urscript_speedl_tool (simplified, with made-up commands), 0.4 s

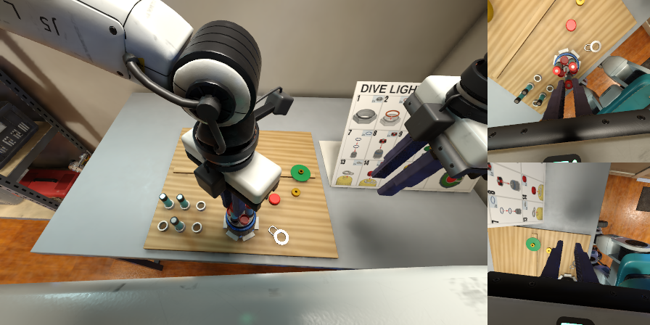R 256 298 168, 0 100 0, -7 0 -100, 25. L -19 341 140, 0 100 0, 76 0 -65, 17. Base. Head -2 55. Camera 1323, 0 82 57, 100 0 0

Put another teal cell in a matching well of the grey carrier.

right: speedl(in_tool([0.000, 0.000, 0.000, 0.00, 0.00, 0.00]), a=5)
right: rq_move(206)
left: speedl(in_tool([0.000, 0.000, 0.020, 0.01, 0.02, -0.02]), a=5)
left: rq_move(234)
set_base([0.000, 0.000, 0.000])
set_head([0.00, 0.00])
